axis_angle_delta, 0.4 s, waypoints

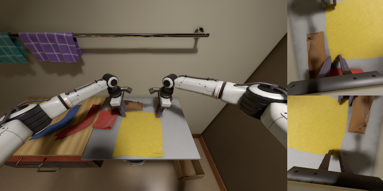R 551 -95 786, 0 14 -99, 100 0 0, 32. L 557 130 785, 0 -14 -99, -100 -1 0, 32. Base. Head 0 42. Camera 154 0 1304, 74 0 -67, 0 -100 0

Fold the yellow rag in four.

right position: 0.1 0.2 -1.0; rotation: 0.00 -1.00 0.09 0.1
left position: 0.1 0.0 -1.1; rotation: 0.01 0.99 0.10 0.4
base: 0.0 0.0 0.0
